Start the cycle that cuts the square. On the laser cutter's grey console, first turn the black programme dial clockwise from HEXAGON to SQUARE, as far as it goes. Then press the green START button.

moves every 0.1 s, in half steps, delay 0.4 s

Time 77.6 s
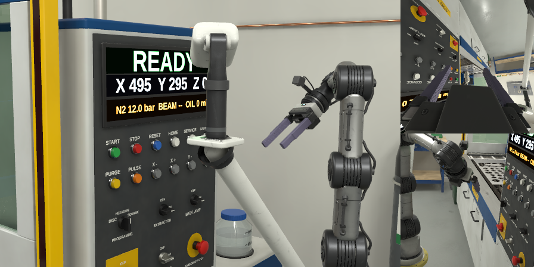C507 R544549573431562462540488409080e580507525

hold
R496502499505498503500
R488506495514494504497
R477512493525488507500
R469516489537484509494
R462520487544480513500
R455522485550476513491
R450524482554476510500
R450524480553476508490
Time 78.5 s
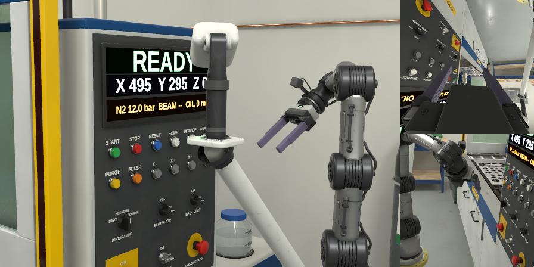C507 R541551572431564466546502411072e579507522

R450522480552474506500
R449522479554472504490
R448524477554472504500
R446526475553472502491
R443526474552472500500
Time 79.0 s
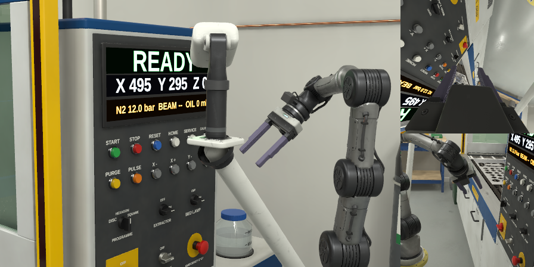C507 R528558568430569482561545435052e582509508

R441526475554472497497
R439528473553472494500
R436528472550472492500
R435528473549470490500
R433532473551470488500
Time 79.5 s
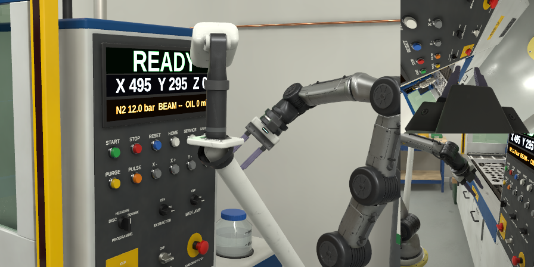C507 R513565561432573500572567483030e594512500

R428534473551470488500
R426534473548472487500
R422536474548472485500
R417540476547470483500
R417542483544472482500
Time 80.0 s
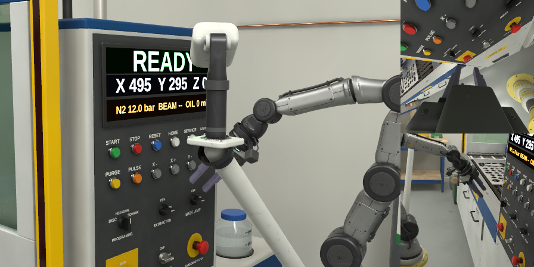C507 R495573554437575518576555535030e603511514

R423542489540474481500
R433538494533480485500
R447534498525484488500
R461524502518488490500
R476514504511494494500
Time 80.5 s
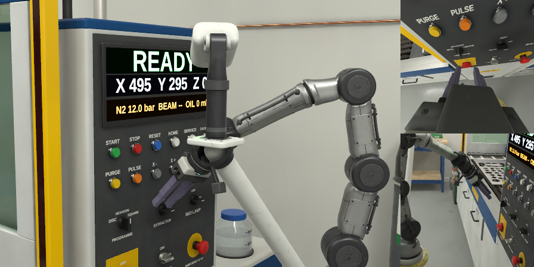C507 R474584547442574534567520571030e580509525

R489508504
R494504502502498499500
hold
hold
hold
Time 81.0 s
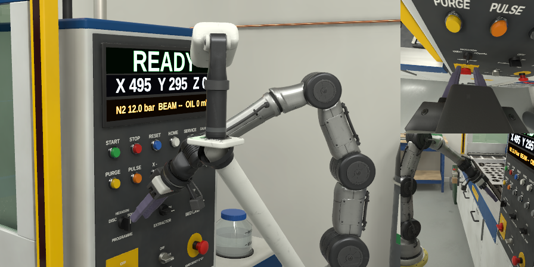C507 R462591547445572541560500580030e562511524

R490512509
R478524517
R473530521498498501500
R473526519
R480518515
R488512508
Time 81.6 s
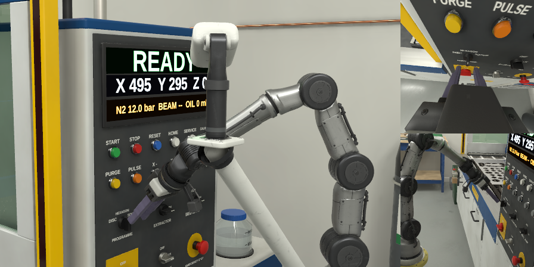C507 R460593549444572541559499581030e560512524

hold
hold
hold
R500500500502500499470
hold
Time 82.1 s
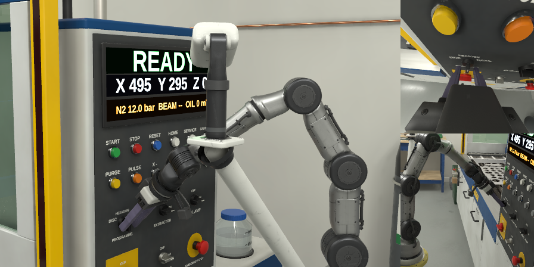C507 R455598552444573540558500581030e553514526

hold
hold
hold
hold
R500500500495500504500
R499500498487500511500
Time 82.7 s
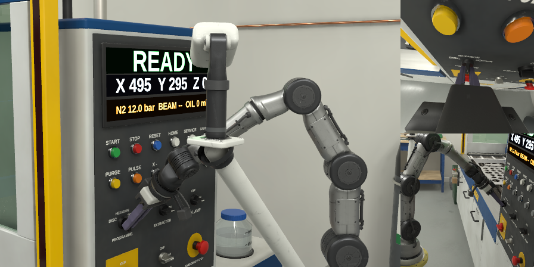C507 R455598552444572541558500581009e552514525

R499500498478498516500
R499500498473498519500
R499500498471498520500
R499500498471498522500
R499500498471498522500
R499500498471498522500
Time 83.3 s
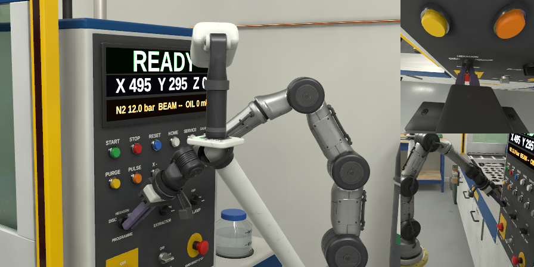C507 R455598552438572532558514580009e555514527

R499500498471498520500
R499500498471498520500
R499500498469498521500
R499500498471498522500
R499500498471498522500
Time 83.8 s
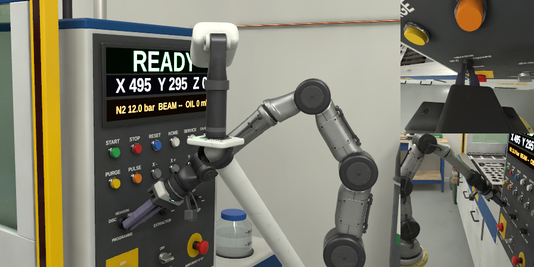C507 R455598552424564513552547572009e560515529

R499500498471498520500
R499500498473498519500e488516516
R500500500476498518500
R500500500481498514500
R500500500488498508500
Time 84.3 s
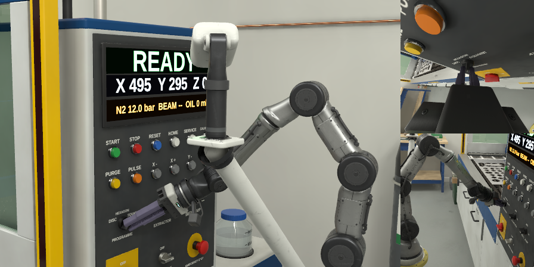C507 R454597552412548497539574554009e559516533

R500500500493498504500
hold
hold
R500502500497498503515
hold
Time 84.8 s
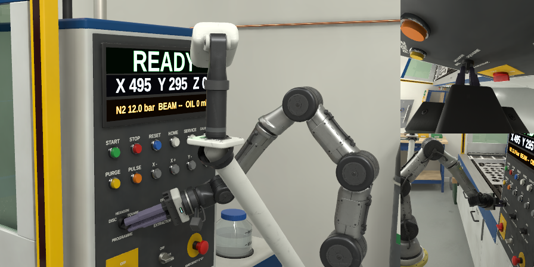C507 R454597551407536490529587540009e556519537

hold
hold
R502498499
R511494494504500499500
R522486489510502497500
R525472486524506490500
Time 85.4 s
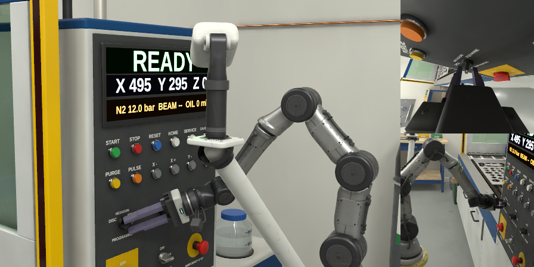C507 R454597551407535489528588539024e555520537

R524460484536508482476
R517448482539506479500
R511440482541506478500
R505430484541504476500
R501424485538504475500
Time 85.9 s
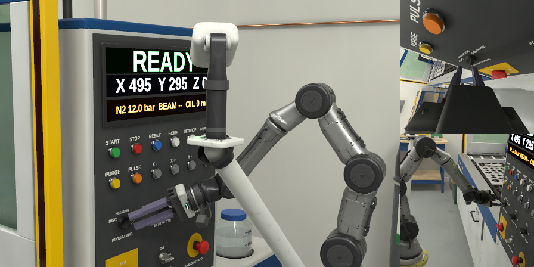C507 R459593549409540496533581549024e562517533

R494426489538504475500
R489426491538502473500
R484430495536502469500
R482434497536502468500
R482446502533500471500
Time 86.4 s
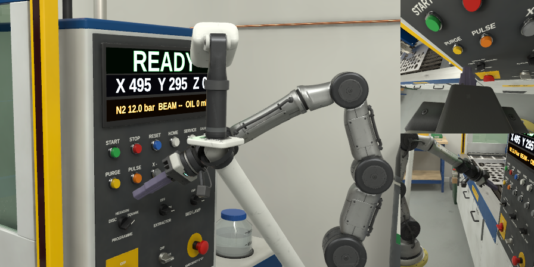C507 R461575544419556518550548572000e577511525

R481458506526500475500
R476468512515500482500
R475476514508500491500
R478488516
R481496514
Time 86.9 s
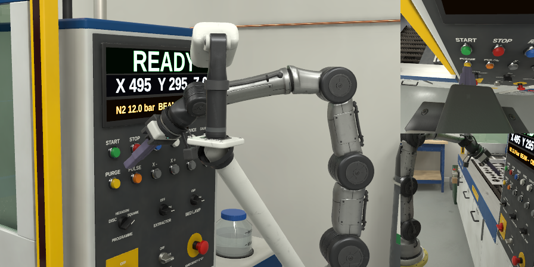C507 R456557543436567539558508581000e570508524

R487500511
R489500506
R493500504
hold
R493500504503500501500
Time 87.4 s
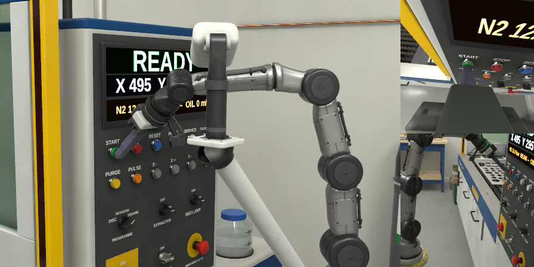C507 R450553547441569542558500581000e561509524

hold
hold
hold
hold
hold
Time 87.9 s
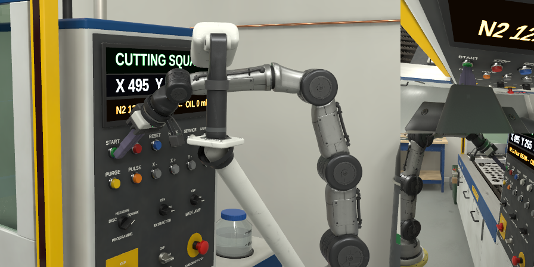C507 R450553547441569543558500581000e560509524

R511498494
R528498483501496502540
R551494475501486502540
R565492473500478500540
R560488479500480500540
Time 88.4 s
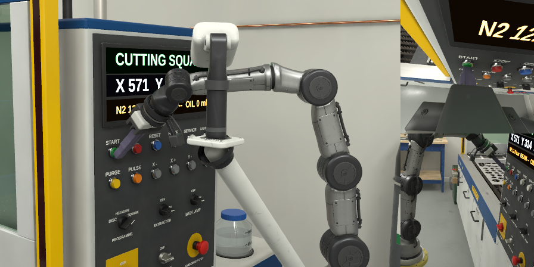C507 R450553547441569543558499581000e560509524

R546492487500488500540
R525496494497494499536
hold
R500500500500500500500
hold
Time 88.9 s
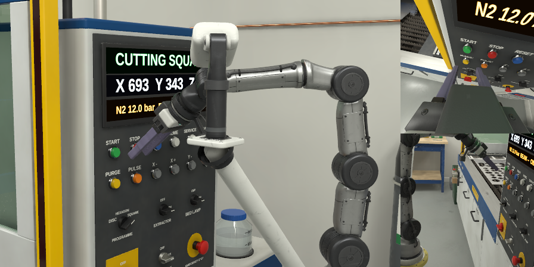C507 R464551541435568535547500588051e576507524

hold
hold
hold
hold
hold
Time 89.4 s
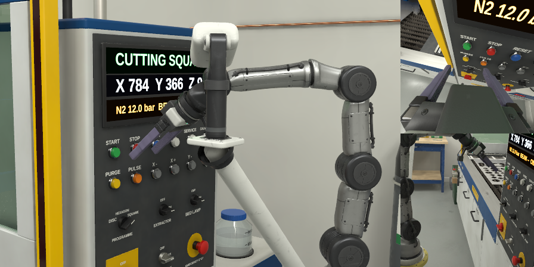C507 R466551540435568533545500589080e580507525

hold
hold
hold
hold
hold
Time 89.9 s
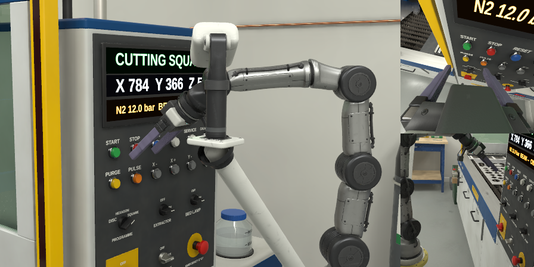C507 R466551540435568533545500589080e580507525

hold
hold
hold
hold
hold
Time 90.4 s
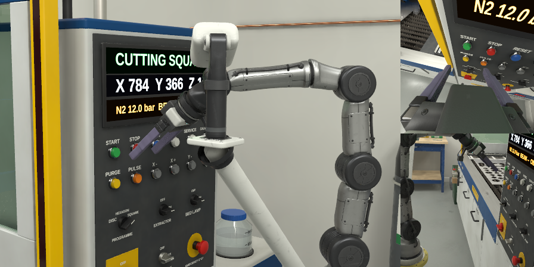C507 R466551540435568533545500589080e580507525

hold
hold
hold
hold
hold
hold
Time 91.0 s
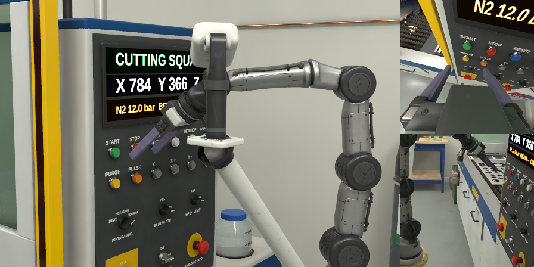C507 R466551540435568533545500589080e580507525

hold
hold
hold
hold
hold
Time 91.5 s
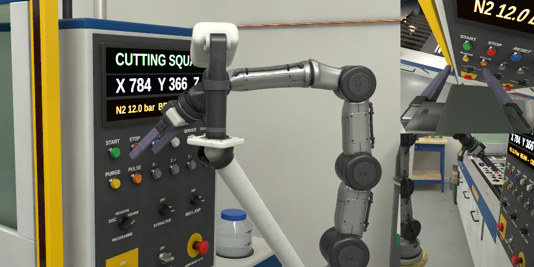C507 R466551540435568533545500589080e580507525

done
